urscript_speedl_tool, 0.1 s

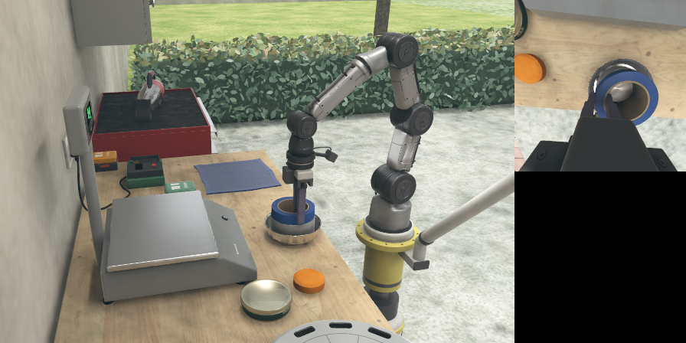R 102 577 1064, 0 100 0, -23 0 97, 18. Camera 659, 0 39 92, 100 0 0

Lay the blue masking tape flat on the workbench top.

speedl(in_tool([0.000, 0.000, -0.049, 0.00, 0.00, 0.00]), a=5)
rq_move(255)
